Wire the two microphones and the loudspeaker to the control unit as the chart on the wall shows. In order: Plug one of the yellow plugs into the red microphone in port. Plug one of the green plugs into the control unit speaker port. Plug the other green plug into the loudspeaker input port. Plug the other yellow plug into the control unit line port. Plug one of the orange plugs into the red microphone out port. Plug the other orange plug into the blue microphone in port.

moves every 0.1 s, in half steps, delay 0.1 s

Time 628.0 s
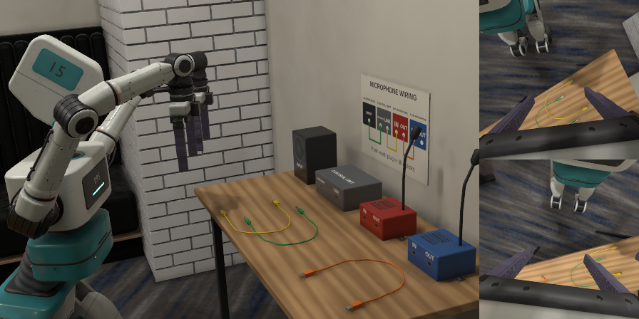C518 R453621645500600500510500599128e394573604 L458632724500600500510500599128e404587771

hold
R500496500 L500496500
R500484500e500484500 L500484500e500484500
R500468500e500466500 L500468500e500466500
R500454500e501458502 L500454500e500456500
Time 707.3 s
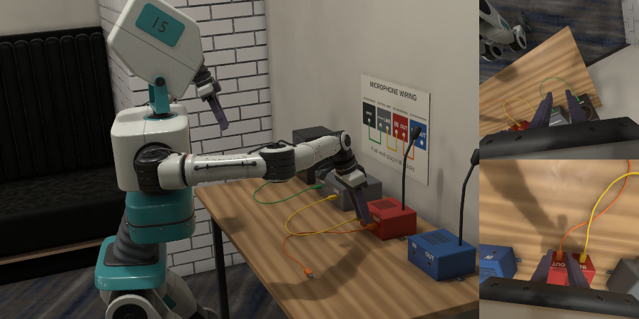C518 R574681668532595505480501598034e512609599 L474636787534594498507500600033e402627806

R440496453501556492500
R444504455498558491500
R444504455498558491500
R444504455498558491500
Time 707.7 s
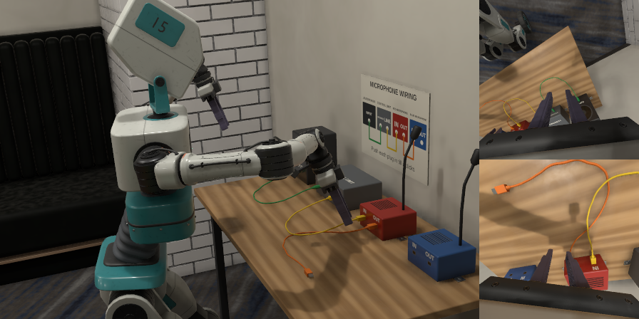C518 R563680659538592493516501599034e510606594 L474636787534594498506500600033e402627806

R444504455495558491500
R444504455494560492500
R444504455494560492500
R444504455492558493500
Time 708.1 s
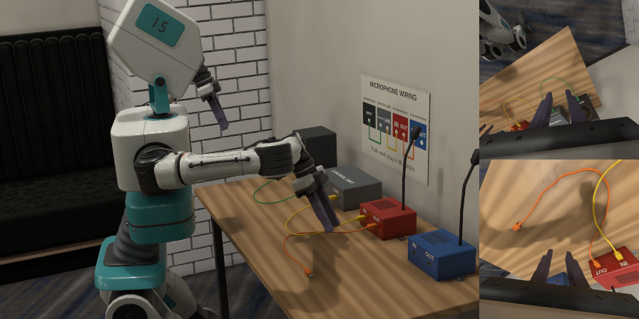C518 R549680648537589472561500579034e511606595 L474636787534594498506500600033e402627806

R442504457492558493500e503490523
R443504458491558495500e500466526
R447506456492558496500e499464524
R451516455492552496500e498474517
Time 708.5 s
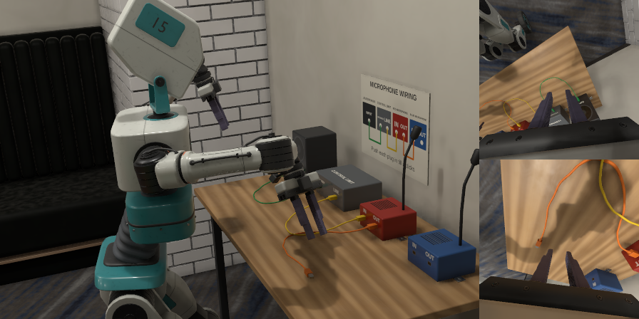C518 R536681639524585453589500546034e511601600 L474636787534594498506500600033e402627806

R461528457493544498500e499492506
R477536465494528499500
R490536475498514501500
R497524487
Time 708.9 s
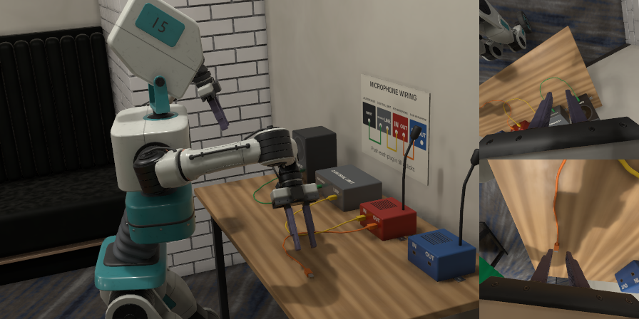C518 R530686631512582444598500521034e511601600 L474636787534594498506500600033e402627806

R501508494500500500500
hold
R500500500
hold
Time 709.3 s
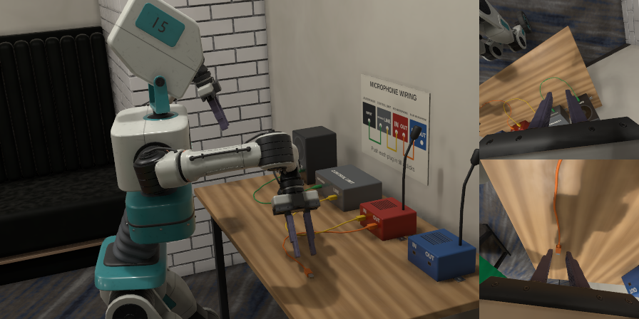C518 R529690629511582444598500519034e511603599 L474636787534594498506500600033e402627806

hold
R500514490500498500497
R501528479500494500500
R502534473500492500500
R503532475
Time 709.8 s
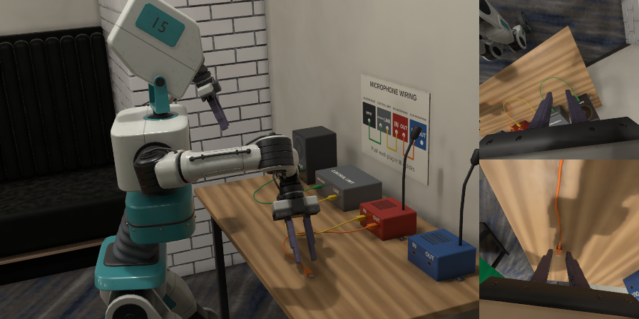C518 R529694626512582444598500522034e511604598 L474636787534594498506500600033e402627806

R502526480
R503518488500498500500
R504510492
hold
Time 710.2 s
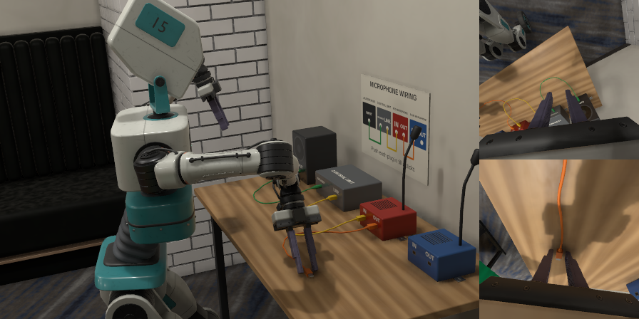C518 R530699622514582444597500524031e511607595 L474636787534594498506500600033e402627806

hold
R500502500500500500469
hold
hold
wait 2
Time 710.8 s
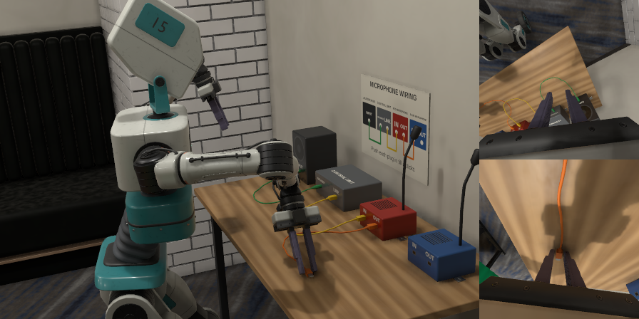C518 R530699622514582444597500524016e511607595 L474636787534594498506500600033e402627806

hold
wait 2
R503470497500498500500
R509438498500492500500
R527424499500476500500
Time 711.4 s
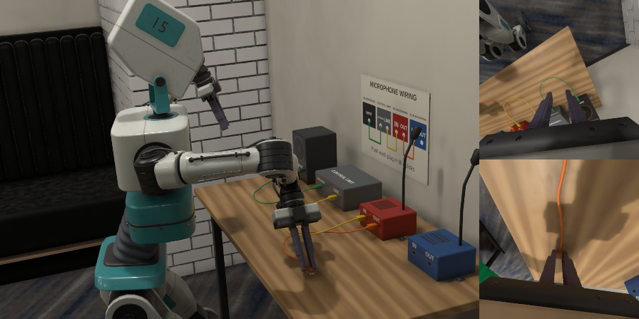C518 R531694622515582445597500526015e510605594 L474636787534594498506500600033e402627806

R544430498500462500500
R553448496500454500500
R555466495500450500500
R556480496500450500500
